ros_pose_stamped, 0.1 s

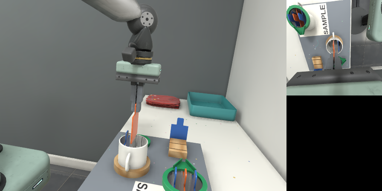R 401 192 1038, 0 0 -100, -100 0 0, 2. Camera 495 -297 1200, -15 96 -25, 98 17 8
pose: {position: {x: 0.4007, y: 0.1920, z: 1.0375}, orientation: {x: 0.707, y: -0.707, z: 0.000, w: 0.001}}
gripper: {position: 0.0019}

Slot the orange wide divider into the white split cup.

pose: {position: {x: 0.4004, y: 0.1919, z: 1.0220}, orientation: {x: 0.707, y: -0.707, z: 0.000, w: 0.001}}
gripper: {position: 0.0000}
